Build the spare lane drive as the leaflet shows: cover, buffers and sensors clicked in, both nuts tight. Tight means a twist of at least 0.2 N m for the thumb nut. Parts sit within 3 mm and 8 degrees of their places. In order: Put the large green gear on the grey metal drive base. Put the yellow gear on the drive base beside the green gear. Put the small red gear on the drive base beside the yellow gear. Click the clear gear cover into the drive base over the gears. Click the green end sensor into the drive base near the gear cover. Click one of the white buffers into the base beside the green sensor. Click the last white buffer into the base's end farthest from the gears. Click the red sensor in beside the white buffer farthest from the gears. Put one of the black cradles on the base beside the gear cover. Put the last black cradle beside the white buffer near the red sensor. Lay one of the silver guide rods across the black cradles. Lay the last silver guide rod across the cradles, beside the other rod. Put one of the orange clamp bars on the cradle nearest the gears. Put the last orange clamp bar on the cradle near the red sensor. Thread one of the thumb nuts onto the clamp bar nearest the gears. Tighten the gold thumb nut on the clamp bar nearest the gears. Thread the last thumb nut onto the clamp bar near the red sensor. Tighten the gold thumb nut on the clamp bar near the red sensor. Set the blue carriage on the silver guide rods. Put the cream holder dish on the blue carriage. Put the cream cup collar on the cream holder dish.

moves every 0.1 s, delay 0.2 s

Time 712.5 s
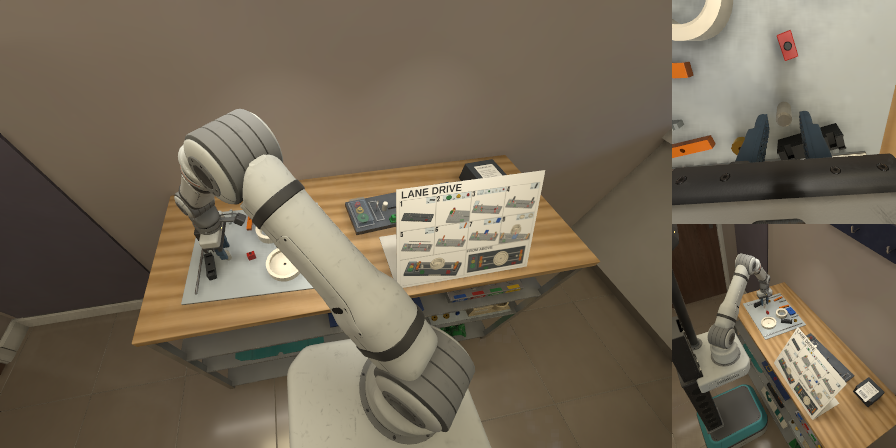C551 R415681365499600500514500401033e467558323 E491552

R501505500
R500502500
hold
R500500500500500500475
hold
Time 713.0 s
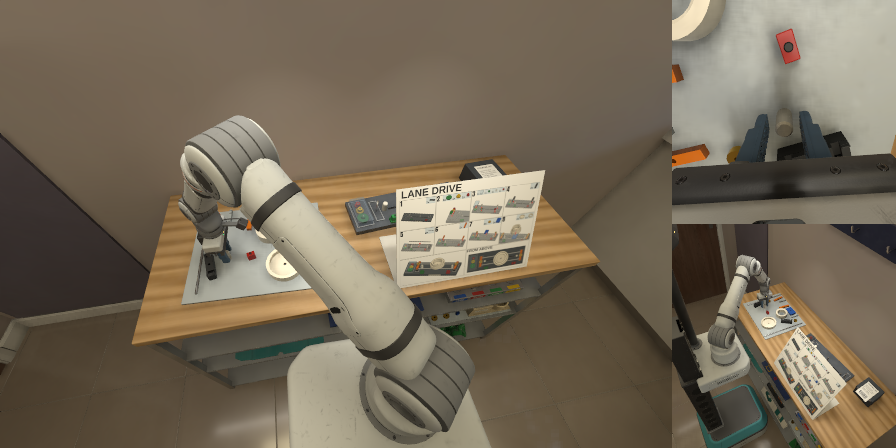C551 R415684365499600500514500401033e466560324 E491552

hold
hold
hold
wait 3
R500487500
R501473500
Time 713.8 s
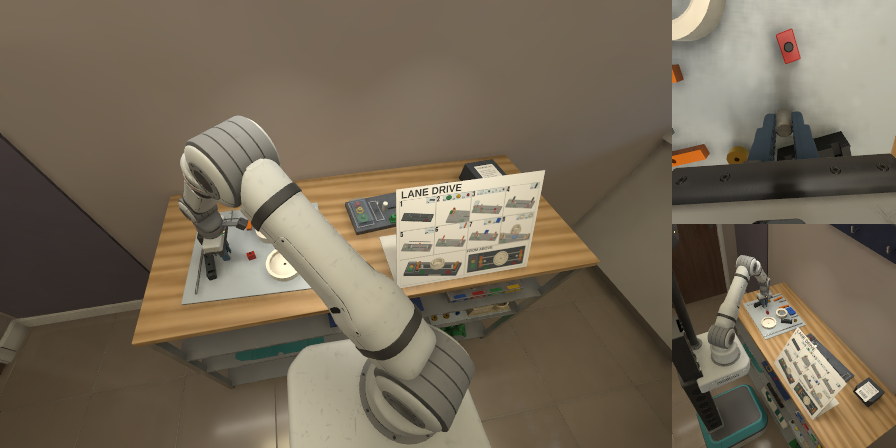C551 R415684365499600500514500401017e466560324 E491552

R509459502
R519454506
R535461512
R549475517500499499500
R558489520
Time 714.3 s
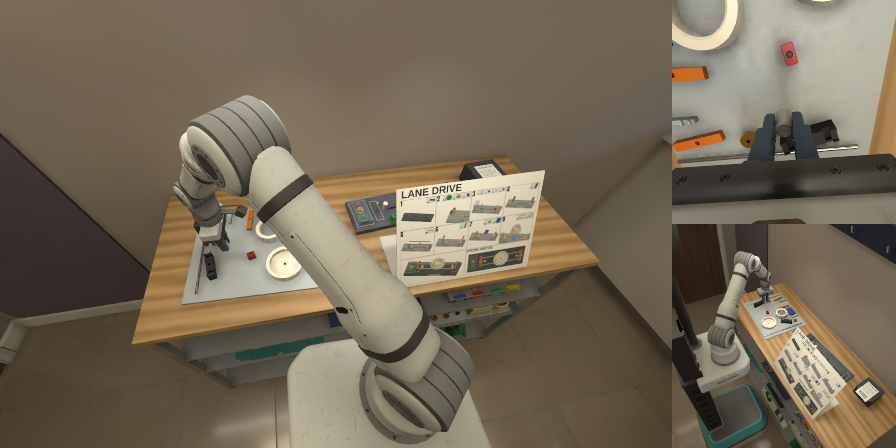C551 R421667367499600501514501401017e476547321 E491552

R560496520500499500500
R560500520500499500500
R560500520500498499500
R560500521
R560500521500499500500
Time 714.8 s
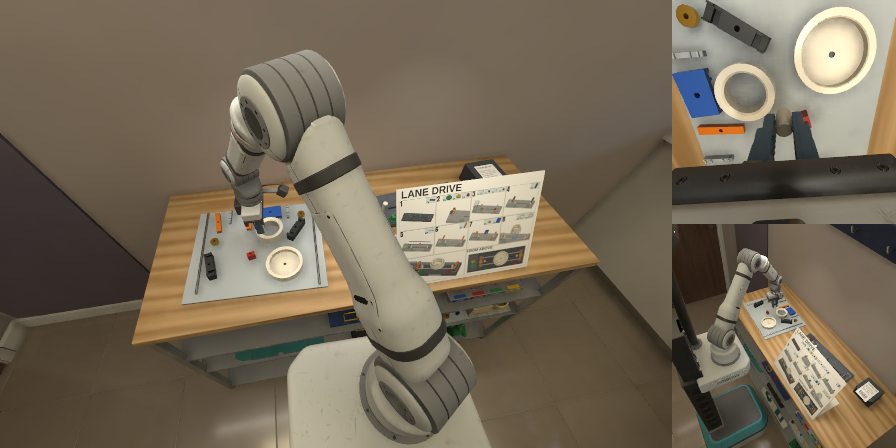C551 R451663378499600501516501401017e493539325 E491552

R560499520500499500500
R560499520
R560500520500498499500
R560500521
R560500521
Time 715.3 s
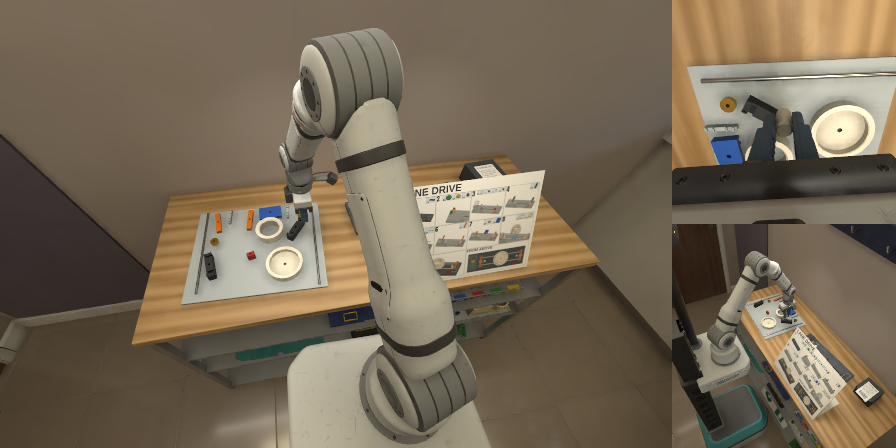C551 R482663388499600500518501402017e509536331 E491552

R560500521500499499500
R560500520500498499500
R560500520
R560500520500499500500
R560500521500499500500
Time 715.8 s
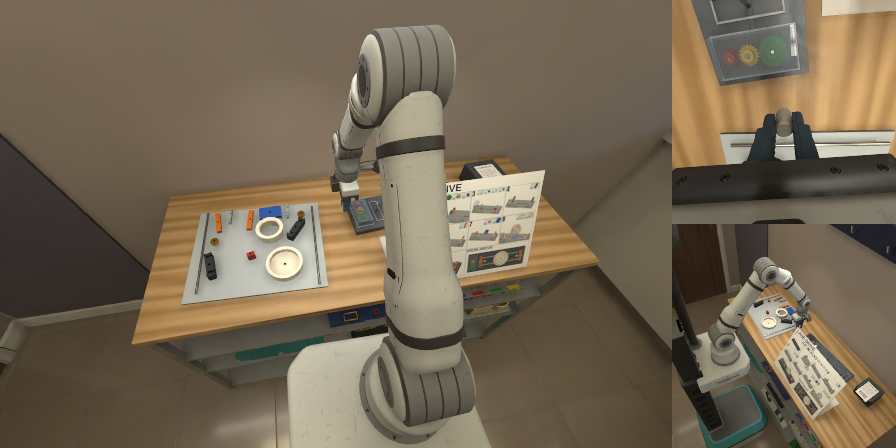C551 R514663399499600500521500402017e525538336 E491552

R560499521500498500500
R560500520
R560500520501499499500
R560500521501499499500
R560500521
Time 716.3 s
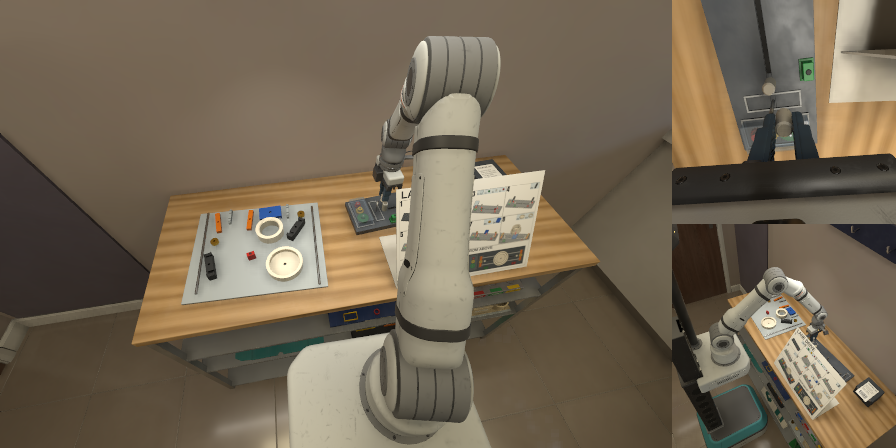C551 R545663410499600500523500403017e541543342 E491552

R560500520500499499500
R560500520
R559500520500499500500
R559503520
R556507520
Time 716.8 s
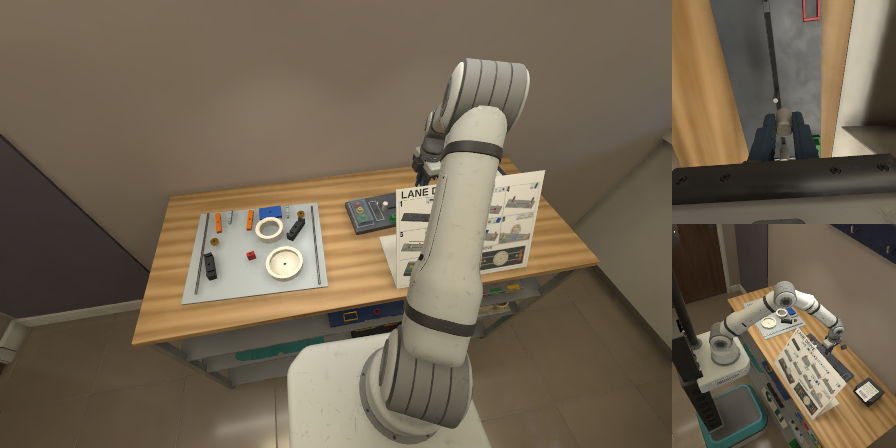C551 R577663421499600500525500403017e557554348 E491552

R545515516
R532523511
R517524506
R507520502
R501511500
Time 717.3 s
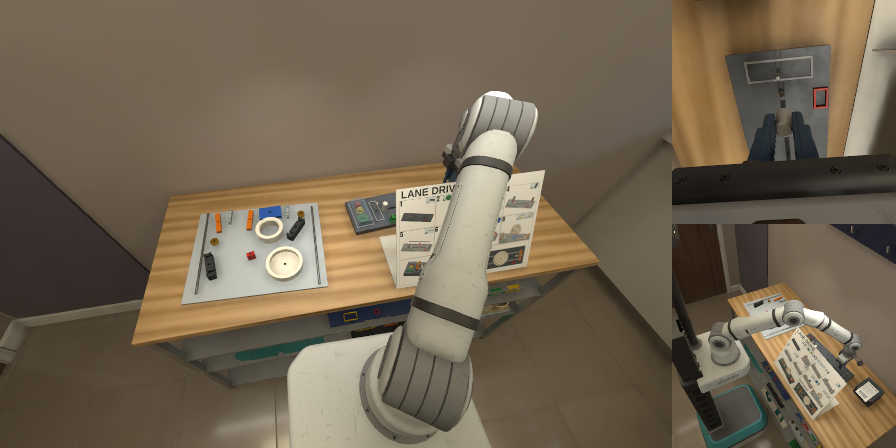C551 R600670429499600500525500403017e568570354 E491552

R500504500
hold
hold
R500500500500499500500
R500502500
